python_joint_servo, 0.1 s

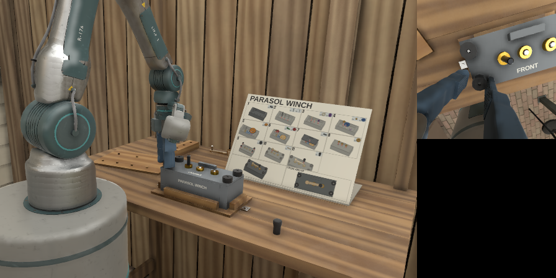R joints -3 9 141 -9 32 -150, 351 -3 96, -3 -8 -100, -34 -94 9, 36. Torso joints 169. Base. Camera -322 -802 465, 70 66 -27, 70 -72 4
arm.servo_j([-0.054, 0.163, 2.455, -0.152, 0.558, -2.612])
arm.gripper.move(0.036)
torso.move(0.169)
base.move(0.000, 0.000, 0.000)

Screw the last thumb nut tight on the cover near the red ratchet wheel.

arm.servo_j([-0.050, 0.164, 2.453, -0.145, 0.553, -2.648])
arm.gripper.move(0.022)
